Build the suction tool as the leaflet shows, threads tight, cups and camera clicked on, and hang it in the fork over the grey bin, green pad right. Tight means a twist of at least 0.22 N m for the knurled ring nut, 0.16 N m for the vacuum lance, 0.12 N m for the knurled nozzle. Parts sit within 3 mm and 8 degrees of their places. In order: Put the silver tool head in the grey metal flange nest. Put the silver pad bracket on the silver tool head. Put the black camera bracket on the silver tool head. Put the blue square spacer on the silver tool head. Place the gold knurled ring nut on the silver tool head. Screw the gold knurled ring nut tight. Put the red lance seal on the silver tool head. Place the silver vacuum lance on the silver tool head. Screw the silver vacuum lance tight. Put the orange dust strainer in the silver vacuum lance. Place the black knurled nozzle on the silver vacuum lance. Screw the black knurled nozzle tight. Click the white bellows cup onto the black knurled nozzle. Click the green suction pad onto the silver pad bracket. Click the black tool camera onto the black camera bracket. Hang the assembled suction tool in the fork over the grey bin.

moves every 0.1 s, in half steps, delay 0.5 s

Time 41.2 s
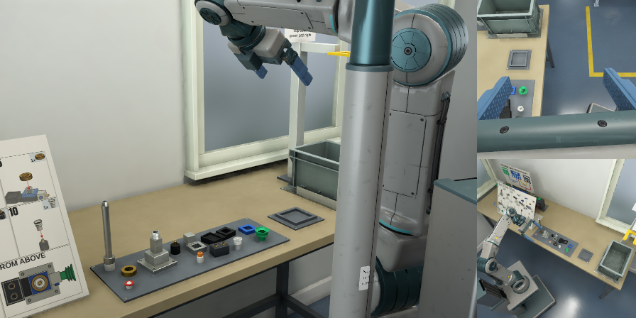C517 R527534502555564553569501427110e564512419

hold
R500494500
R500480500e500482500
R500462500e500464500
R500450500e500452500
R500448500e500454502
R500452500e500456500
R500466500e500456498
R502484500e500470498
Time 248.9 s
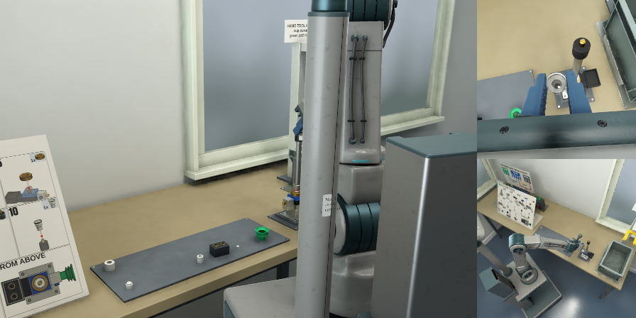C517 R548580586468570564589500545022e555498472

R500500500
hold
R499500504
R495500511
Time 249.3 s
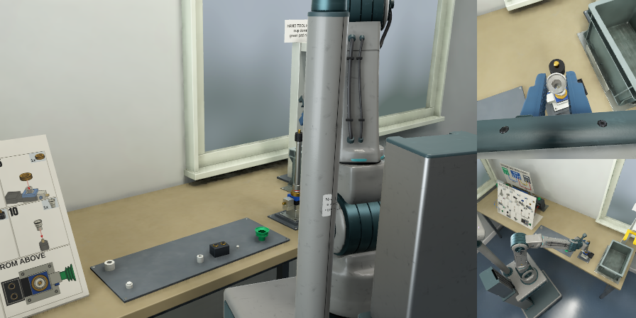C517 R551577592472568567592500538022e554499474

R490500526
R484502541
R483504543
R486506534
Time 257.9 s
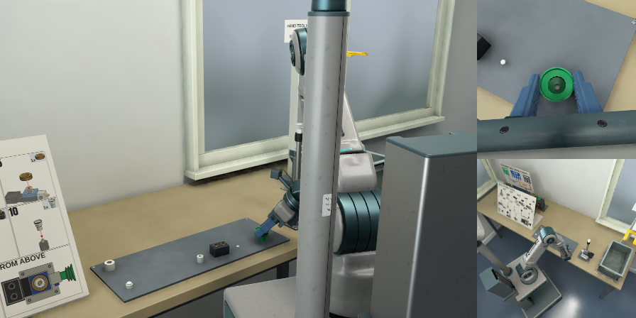C517 R518646562438574525537500593038e544519517

R516466535522476435500
R516474535519476437500
R514480534517474438500
R514486534514474435500
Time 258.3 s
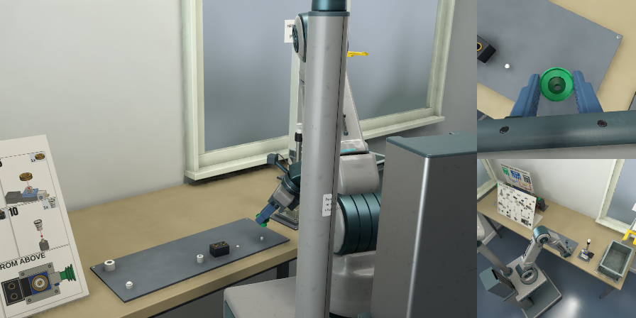C517 R519635564449581528530487594038e542510503

R516488535510474433500e366540467
R516490535507474430500
R518490535505474429500
R518492535501474428500
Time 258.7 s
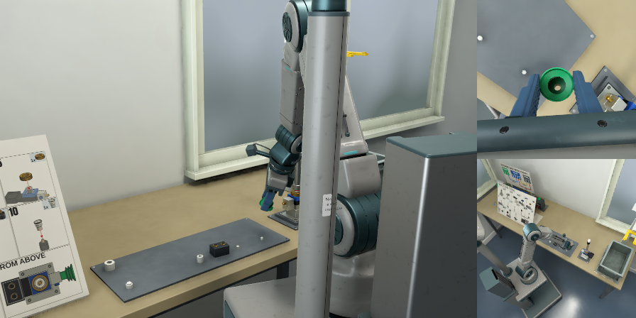C517 R522629570481592534503466594038e532508493

R518496535499476428500
R521502534496478433500
R519508531494482439500
R517512523492488455500
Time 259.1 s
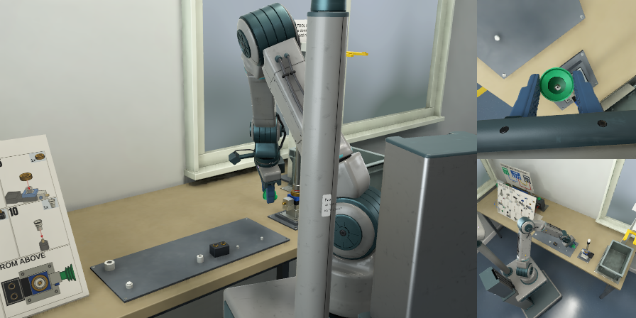C517 R526626577516590540470466589038e505518487

R511516515494492472500
R508512508499496487500
hold
hold
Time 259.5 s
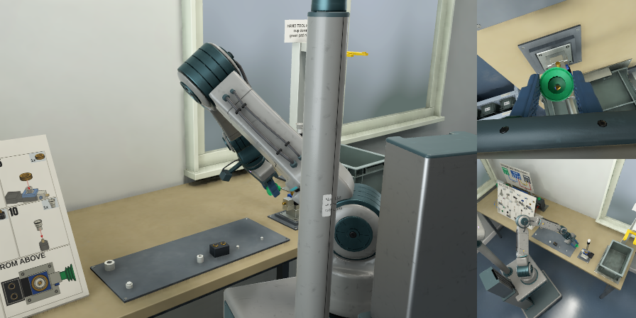C517 R528626583545578544446484583038e486533485

hold
hold
R500506500
R500514500
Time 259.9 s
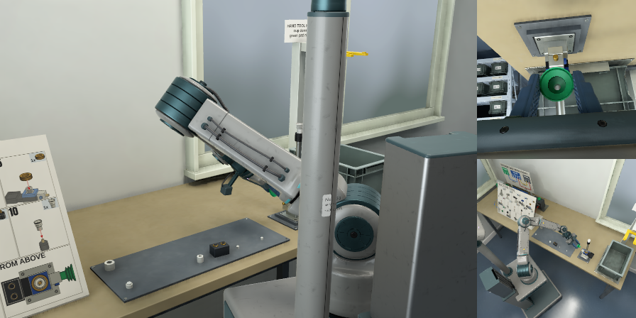C517 R531628587559567545439500579038e477547486

R500528500
R500540500
R502548499
R502546500
R506534501
